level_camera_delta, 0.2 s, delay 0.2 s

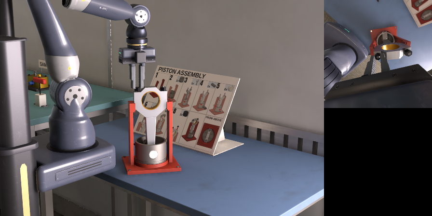R -81 339 1643, -1 100 1, 94 0 35, 16. Base. Camera 624, 0 25 97, 100 0 0

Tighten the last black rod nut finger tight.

R500500500500600501484 B500500500
